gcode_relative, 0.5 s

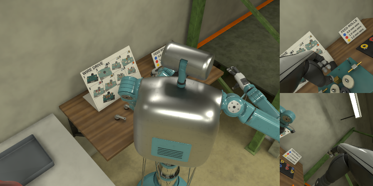R 418 -283 327, 68 34 -65, 51 41 75, 96, tips 15 -12 123, 21 106 124, 4 106 125. L 479 167 159, 9 -2 -100, -57 -82 -3, 22, tips 15 -29 125, 24 -66 126, 6 -65 126. Base. Camera -844 -10 1461, 66 15 -73, 22 -98 0

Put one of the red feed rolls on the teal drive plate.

T1 G91 G1 X-26.6 Y-33.9 Z-78.9 A23.6 B32.3 C-11.9 S96.0
T2 G91 G1 X0.0 Y0.0 Z0.0 A0.0 B0.0 C0.0 S22.2
